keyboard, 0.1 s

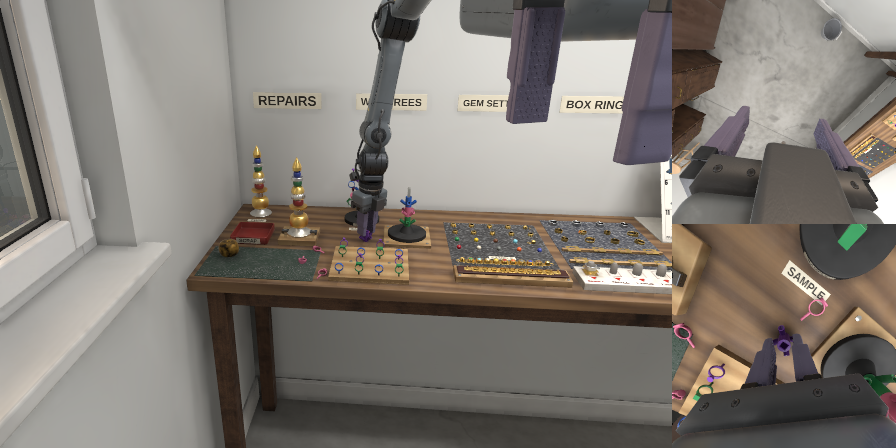R 85 603 1366, -7 99 8, 77 0 64, 26. L 148 67 314, 0 100 0, -25 0 97, 94. Base. Camera 628, 0 39 92, 100 1 0

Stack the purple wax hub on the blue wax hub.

-
